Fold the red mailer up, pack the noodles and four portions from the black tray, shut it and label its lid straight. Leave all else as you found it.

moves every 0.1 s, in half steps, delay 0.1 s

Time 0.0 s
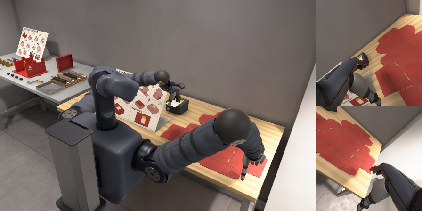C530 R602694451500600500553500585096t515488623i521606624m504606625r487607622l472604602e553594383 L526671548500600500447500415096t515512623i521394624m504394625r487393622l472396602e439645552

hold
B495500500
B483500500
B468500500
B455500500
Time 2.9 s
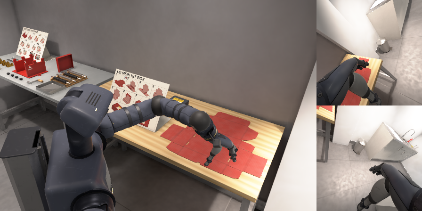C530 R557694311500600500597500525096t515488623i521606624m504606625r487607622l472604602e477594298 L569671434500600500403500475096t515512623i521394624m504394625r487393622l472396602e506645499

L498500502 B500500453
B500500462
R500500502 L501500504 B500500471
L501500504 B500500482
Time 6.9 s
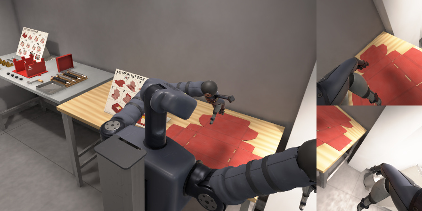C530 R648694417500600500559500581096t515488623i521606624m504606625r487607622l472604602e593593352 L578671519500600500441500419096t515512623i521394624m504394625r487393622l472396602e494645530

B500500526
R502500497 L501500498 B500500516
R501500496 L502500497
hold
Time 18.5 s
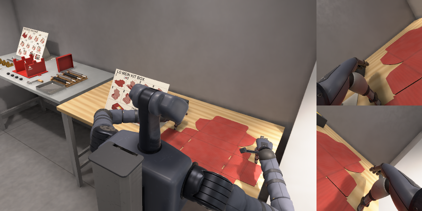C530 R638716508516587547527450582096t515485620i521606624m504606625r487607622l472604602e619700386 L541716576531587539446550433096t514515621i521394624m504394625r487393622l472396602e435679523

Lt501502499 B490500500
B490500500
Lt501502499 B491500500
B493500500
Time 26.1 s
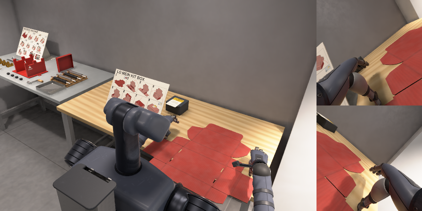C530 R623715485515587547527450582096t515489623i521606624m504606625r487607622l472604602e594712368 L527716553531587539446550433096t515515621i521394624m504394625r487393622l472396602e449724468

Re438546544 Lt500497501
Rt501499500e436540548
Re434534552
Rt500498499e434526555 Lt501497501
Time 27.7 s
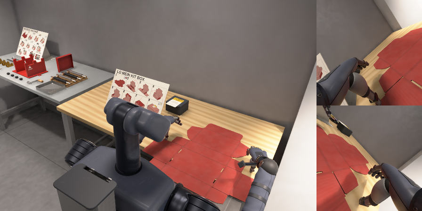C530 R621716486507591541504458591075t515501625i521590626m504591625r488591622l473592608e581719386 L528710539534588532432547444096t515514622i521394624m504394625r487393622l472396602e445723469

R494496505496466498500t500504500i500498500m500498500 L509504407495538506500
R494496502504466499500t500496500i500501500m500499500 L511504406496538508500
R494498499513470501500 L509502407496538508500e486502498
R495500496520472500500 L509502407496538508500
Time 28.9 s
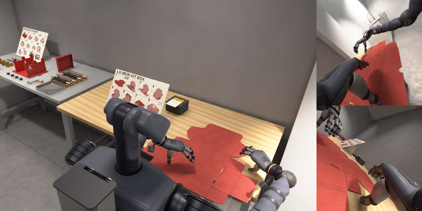C530 R617714486476570567458430557071t515504625i521590626m504590625r488591622l473589609e585714390 L535713479531595497406531513096t515512623i521394624m504394625r487393622l472396602e438724469

L498534494497508500500
R497502502 L499528498
R481502514 L500524500500500500500
R463504527 L500524500
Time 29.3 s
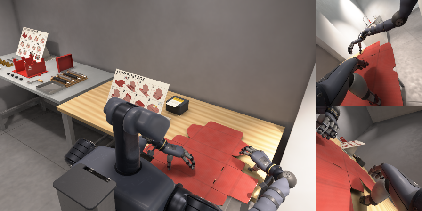C530 R616714487475569568457430556071t515504625i521590626m504590625r488591622l473589609e586714391 L535720478530595494406531517096t515512623i521394624m504394625r487393622l472396602e437726466

R457504529
R462502525 L498502501500500500500
R479502515t500499500 L501488502501502502500
R492502506501500502500 L502474503505506504500
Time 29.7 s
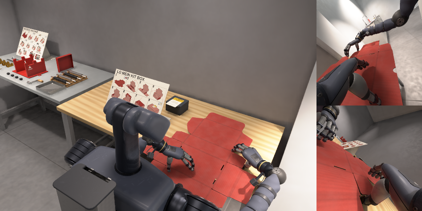C530 R608715492475570567457430557071t515504625i521590626m504590625r488591622l473589609e581716393 L534722478530595494406530518096t515512623i521394624m504394625r487393622l472396602e436726465

R498502501 L504468512509510506500
Rt501498499 L506470523511514509500
L512480543515518511500
L516490560520522510500
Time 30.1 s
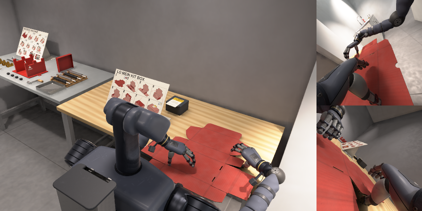C530 R607715493475569568457429556071t514504624i521590626m504590625r488591622l473589609e581716393 L535716481524597499407523528096t516512623i521394624m504394625r487393622l472396602e440722472

Rt502498500 L518498566521524509500
L518498566521524509500
L517498564520524510500
Rt502498500 L517502562520524510500
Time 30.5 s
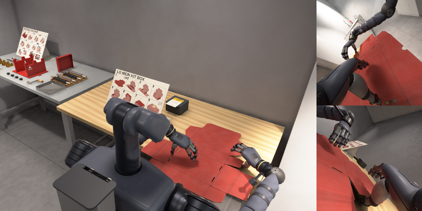C530 R607715493475569568457429556071t514504624i521590626m504590625r488591622l473589609e581716393 L539715496517598511412510547096t516512623i521394624m504394625r487393622l472396602e447712482

L513514549517518507500
Rt503497501 L507524534511512505500
L503528518507506503500
L502526506503502500500
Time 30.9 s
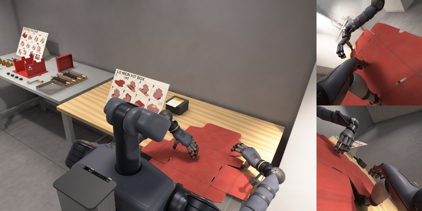C530 R607715493475569568457429556071t514504624i521590626m504590625r488591622l473590609e581716393 L541719506514597519418500558096t516512623i521394624m504394625r487393622l472396602e452705487

Rt503497500 L500526500
L500522500
L500516500
Rt503496499
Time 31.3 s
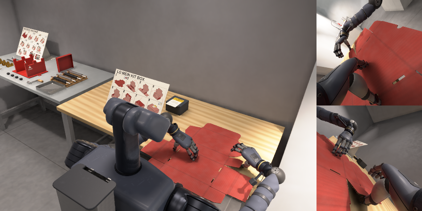C530 R607715492475569568457429556071t514504625i521590626m504590625r488591622l473590609e581716393 L541722506515597519419501558096t515512623i521394624m504394625r487393622l472396602e451707486

hold
hold
hold
Li501500500
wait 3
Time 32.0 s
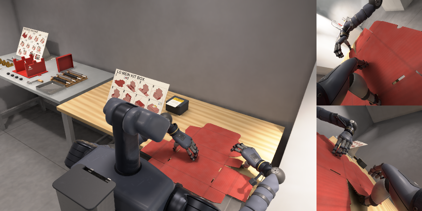C530 R607715492475569568457429556072t515503624i521590626m504590625r488591622l473590609e581716393 L541722506515597519419501558096t515513623i521394624m504394625r487393622l472396602e451707486

Rt504497500 Lt500499500m501499501
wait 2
Lt501498500i501501500
Lt501497500
hold
Lt501495501
Lt501496501i501502501
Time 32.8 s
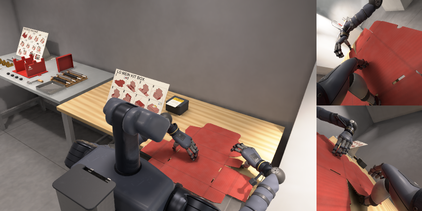C530 R607715492475569568457429556072t515503624i521590626m504590625r488591622l473590609e581716393 L541722506515597520419501558096t515512622i521394624m504394626r487393622l472396602e451707486

Li501503501
Rt503497500 Li501502501
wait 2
Rt502496500 Li500503501
Li500504501m500499500
hold
Lt502497501i500505501
hold
Li500508502
hold
Li500510503m501499499
Li500511503
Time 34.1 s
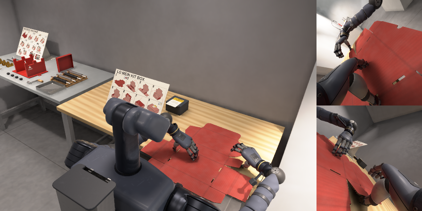C530 R607715492475569568457429556072t515503624i521590626m504590625r488591622l473590609e581716393 L542722506515597519419501558096t515512622i521395624m504393625r487393622l472396602e451707486

Li500512503
R498500504t501499500i500501500r500496500l500499500 Li501514504m500501501
R487486512t500513500i500494500m500496500r500494500l500497500 Lm499501501
R477474516500498500500t501530498i500486500m500492500 Li501512503
R477468516500498500500t503544491i499478498m500488498l499501499
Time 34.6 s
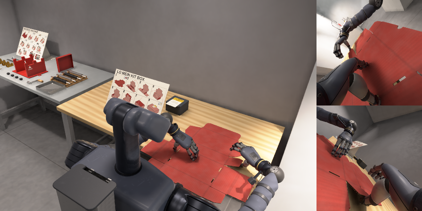C530 R605713493475569568457429556065t515508625i521587626m504588625r488587622l474585610e580716393 L542722506516597519419502558096t515511623i521398625m504394626r487393622l472396602e451707486

R482472516t500492500i500504500m500501500r500502500l499505499 Li501510502
R480472517t499474501i500511500l499505499 Li501509502
R477474519t498464502l499505499
R472480523t500479498 Li501510502
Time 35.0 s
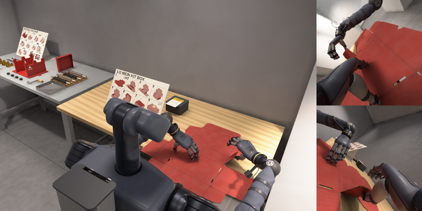C530 R601706497474569567457429556062t515509625i521585626m504586625r488588622l473588610e580716395 L542722506516597519419502558096t515511623i521397625m504394626r487393622l472396602e451707486

R469486522t501489498
R468490523t501497499e493500507
R466496525t501502500e500500503 Li501512503
R463502527499498498500t502506501e497498507
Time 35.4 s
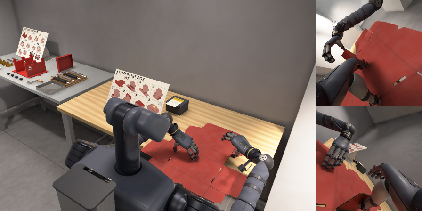C530 R594703501474569567456430556079t514494622i521587625m504587625r488588622l473588610e578716398 L542722506516597519419502558096t515511623i521397625m504394626r487393622l472396602e451707486

R465508527496496498500t502507501e495498511
R465514527496496498500t502508501e500496507
R468520523496496498500t501508501e504496502
R472526520496496498500t501507501e500498503
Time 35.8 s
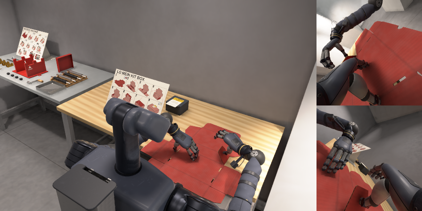C530 R586705506474572565454432557071t515501624i521587625m504587625r488588622l473588610e578715399 L542722506516597519419502558096t515510623i521397625m504394626r487393622l472396602e451707486

R476528518498496497500t501506501
R482528516498496497500 Li501511502
R485528513496496498500t501503500e503496500
R490526510496496498500e510494497
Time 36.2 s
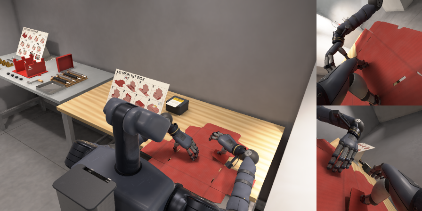C530 R581711509473574562450434557065t516507625i521587625m504587625r488588622l473588610e577715400 L542722506516597519419502558096t515510623i521397625m504394626r487393622l472396602e451707486

R495522506496496498500e509494499 Li501512503
R496516505498496497500e506494501 Li501511503
R496512505498496497500t500498500 Li501512503
R496512505496496498500t500497500 Li501511502
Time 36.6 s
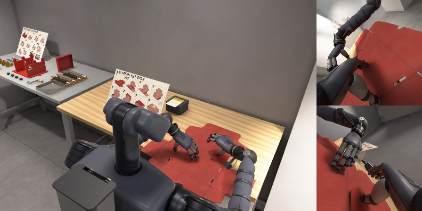C530 R580714510473576560447437556062t516510624i521587625m504587625r488588622l473588610e579713400 L542722506516597519419502558096t515510623i521398625m504394626r487393622l472396602e451707485

R496512505496496498500t500496500
R498512504496496498500t500496500
R500508503496494498500t500495500 Li501512503
R504496502496494498500t501494500 Li501511503
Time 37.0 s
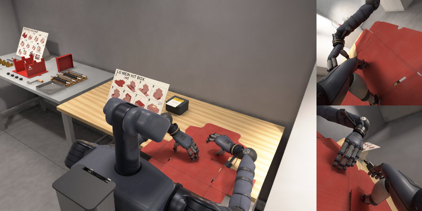C530 R579714510473578557444439557062t514510624i521587625m504587625r488588622l473588610e580712401 L542722506516597519419502558096t515510623i521398625m504394626r487393622l472396602e451707485

R510480497496496498500
R519466489499496498500t501495500
R522466486
R514482492500498500500t500499500
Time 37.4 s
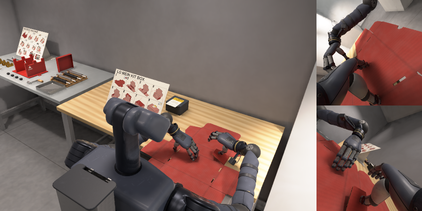C530 R582709508473579555441441556068t515504624i521587625m504587625r488588622l473588610e583708402 L542722506515597519419501558096t515510623i521398625m504394626r487393622l472396602e451707485

hold
Rt500501500
hold
Rt500502501
Li501510502
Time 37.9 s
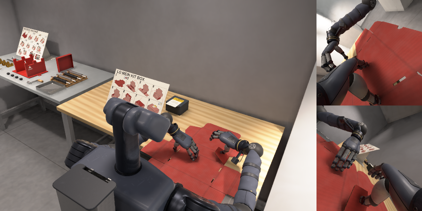C530 R583707508472579554441441555069t515504624i521587625m504587625r488588622l473588610e584707402 L542722506516597519419502558096t515510623i521398625m504394626r487393622l472396602e451707485

Rt499503500
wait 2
Rt500501500 Li501511502
Rt500501500
Li501512503
Li501513503
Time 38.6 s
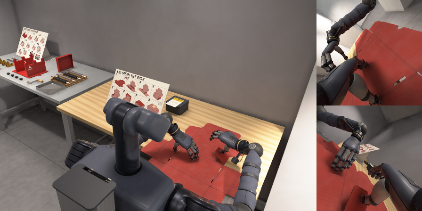C530 R583707508472579554441441555066t515507624i521587625m504587625r488588622l473588610e584707402 L542722506516597519419502558096t515510623i521398625m504394626r487393622l472396602e451707485

hold
Li501511502
Rt501501500
hold
Rt501500500 Li501512503
Li501513503
Li501512503
Li502511502
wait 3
Rt501499500 Li501511503
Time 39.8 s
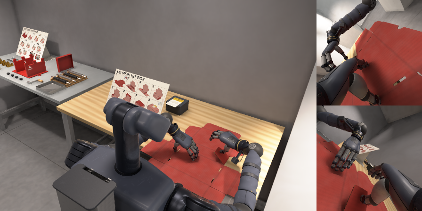C530 R583707508472579554441441555065t515507624i521587625m504587625r488588622l473588610e584707402 L542722506516597519419502558096t516510623i521398625m504394626r487393622l472396602e451707485

hold
hold
Rt500499500
hold
Lt501498500
hold
hold
Li501511502
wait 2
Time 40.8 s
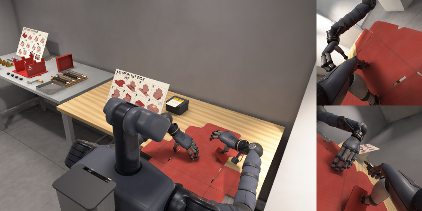C530 R583707508472579554441441555066t515506624i521587625m504587625r488588622l473588610e584707402 L542722506516597519419502558096t516510622i521398625m504394626r487393622l472396602e451707485

hold
Li501512503
R500498500t500496500i500504500m500504500r500504500l500505498 Lt500489504i500513503m500504500r500504500l500503502
R499478486t500486500i500513500m500513500r500512500l500511496 Lt500487503i500514501m500512500r500512500l500509505
R495458466498500501500t500480497i500515499m500518500r500518500l499516493 Lt500489502i500512501r500512500
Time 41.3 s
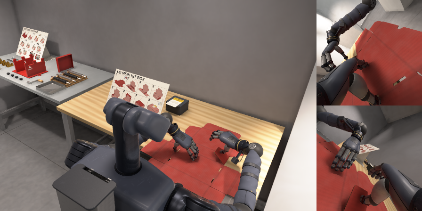C530 R583707507472579554441441555068t515505624i521588625m504588625r488589622l473589609e584707402 L542722506516597519419502558096t515510623i521398625m504395626r488394622l472396603e451707485

R476462446493504500500t500486498i500511499 Lt500493500i500511500m500511499r500511500l501508504
R457482433486510498500t500494499i500507499l499507496 L496512505t501494500i501507500m500504499r500505500l501503501
R443506430482512498500l500503498 L489492515500498500500t501493501i501508501m500503500r500503500l500503501e497500502
R434520432480512500500m500501500 L479470530496496495500t501492500i501509501e490494507
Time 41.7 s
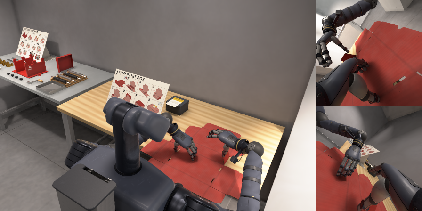C530 R578700496475582551442445560096t515487623i521605625m504606625r487606622l472603603e587711393 L542722506515597519419501558085t514504624i520401624m504408625r488408622l473407608e451707486

R429528433477512499500t500501500 L475462548491492484500t501482501i500510501m500506500e483494507
R428528431477514499500 L474470560485490476500t501468497i499517500m500510499
R428530431479514498500 L475484565482488471500t500502500i500499500m500499500
R432530433479512498500 L476486566482488471500
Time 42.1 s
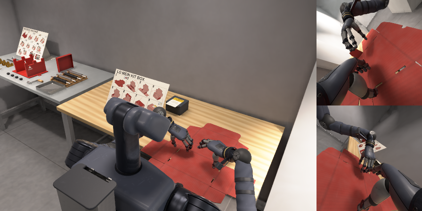C530 R564706481481590540449456574096t515488623i521604625m504606625r487607622l473602603e586717380 L537716515524596514417513553054t516484625i521416626m504414625r488409622l473411609e448706487

R441534442479508498500e485520469 L478486565482486471500
R451538452484504499500l499502499 L478486565483486470500
R467538472490498500500 L478488565485488472500
R487536489496494501500 L478488562485488472500
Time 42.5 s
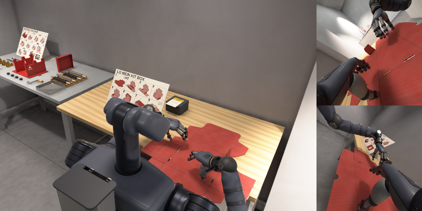C530 R551713467485595529454468583096t515488623i521604625m504606625r488607622l473603603e583721372 L533712529544590504418539542071t515496624i521410625m504409625r488409622l473411609e445707486

R499532498 L480494558485486472500
R500526500500498500500 L484504553485486472500
R500522500 L490518541486486471500
R500522500 L500530527490486473500
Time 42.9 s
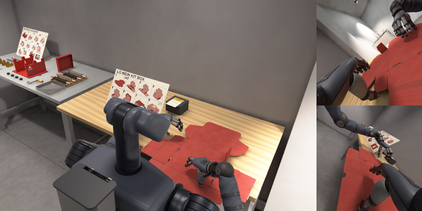C530 R549720466484595526452469582096t515488623i521604625m504606625r488607622l472604602e582723369 L529710542562578499425560528072t515496624i521410625m504409625r488409622l473411609e445707486

Rt501499500 L518524502496492484500
R502506499 L538510478
L543502471500500500500
R502500499500500500500 L537504473
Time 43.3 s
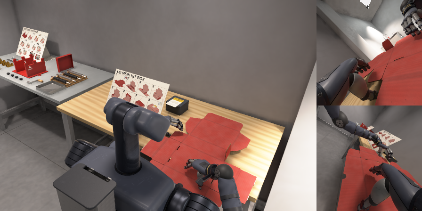C530 R549722466484595526451469582096t515488623i521604625m504606625r488607622l472604602e581723367 L533714543572569500433571521072t515496624i521410625m504409625r488409622l473411609e448711483

R501486502498498497500 L521504485
R502474503498494494500 L508502494
R509468509497490490500t500500499 L502502499
R518470514497486485500 Lt501501500
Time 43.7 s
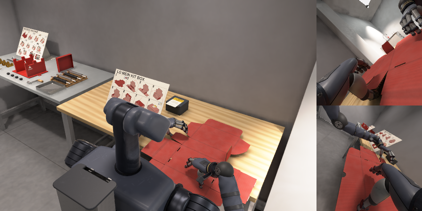C530 R549720466486596525449471581096t516487623i521604625m504606625r488607622l472604602e583722370 L538715540572569500432571521071t514496624i521410625m504409625r488409622l473411609e450712481

R536480526496482481500t499500500
R550490535496478478500 Lt501502500
R555496539496476478500
R555498539498474477500
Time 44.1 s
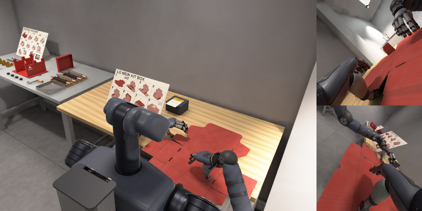C530 R557715471497598521436482574096t515487622i521604625m504606625r488607622l472604602e589715380 L538715539572569500432571521071t514496624i521410625m504409625r488409622l473411609e450712481

R555500539498474477500
R554502537498478480500 Lt502502500
R543514528498482484500
R530526518501488487500 Lt502503500
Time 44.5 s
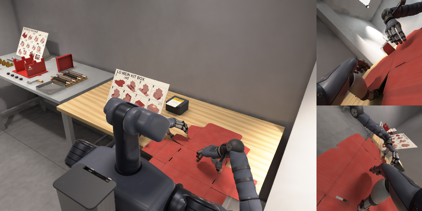C530 R569715480509598519421495561096t515488623i521604625m504606625r488607622l472604602e594706389 L538715539572569500432571521071t514496624i521410625m504409625r488409622l473411609e450712481

R514528509500494493500
R505526504
R500524500
R500524500
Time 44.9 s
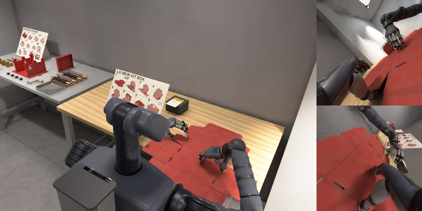C530 R574721482513597520417500556096t515488623i521604625m504606625r488607622l472604602e593705391 L538715539572569500432571521072t514496624i521410625m504409625r488409622l473411609e450712481

R500516500
hold
R500514500i501502499 Lt503503500
hold
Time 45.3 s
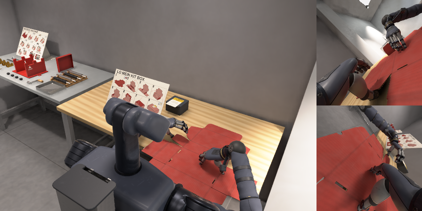C530 R573722482513597521417499556096t514487623i520604625m503606625r488607622l472604602e593706389 L538715539572569500432571521072t514496624i521410625m504409625r488409622l473411609e451712481

Ri502503499
Rt501501500
hold
Rt502501500m501500500
hold
Rt502502500i502503499
Rt502503501
Rt502504501m501500501 Lt503504499
R498514501t503505501
Rt503506502m501499501
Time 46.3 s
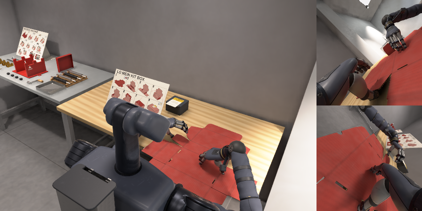C530 R574722482513597521417499556096t515488622i521606624m504607625r488607622l472604602e593706389 L538715539572569500432571521072t515497624i521410625m504409625r488409622l473411609e450712481

Rt503505502 Lt503503500
Ri502501500
Rt502504501
Ri501500500
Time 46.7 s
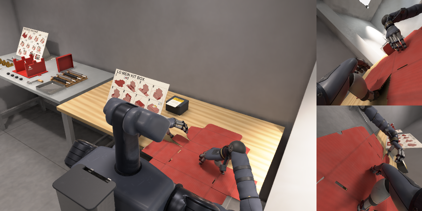C530 R574722482513597521417499556096t515488623i522607624m504607625r488607622l472604602e593706389 L538715539572569500432571521072t515497624i521410625m504409625r488409622l473410609e451712481

hold
Rm500498501
Lt502503500
hold
Ri500499500
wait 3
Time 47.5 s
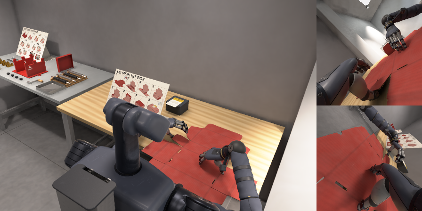C530 R574722482513597521417499556096t515489623i521607624m504607625r488607622l472604602e593706390 L538715539572569500432571521072t515497624i521410625m504409625r488409622l473410609e450712481

hold
Ri500499501 Lt501503501
Rm500498500
Ri500498500
Rt503503500
Ri501498500m500498501 Lt501504499
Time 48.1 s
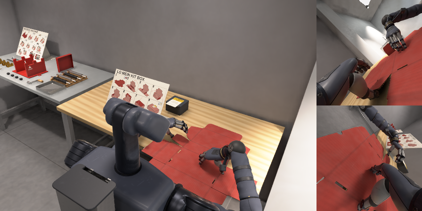C530 R574722482513597521417499556096t515489623i521607624m504606625r488607622l472604602e593706390 L538714539572569500432571521072t515496625i521410625m504409625r488409622l473410609e450712481

Ri501497501
Ri501495502 L507496500t500502500i500503500m500501500r500506500l500503500
Ri501493503 L518482494t500486500i500510500m500505500
Rt503503501i501491503 L523472491500502500500t501468497i500518499m500510499
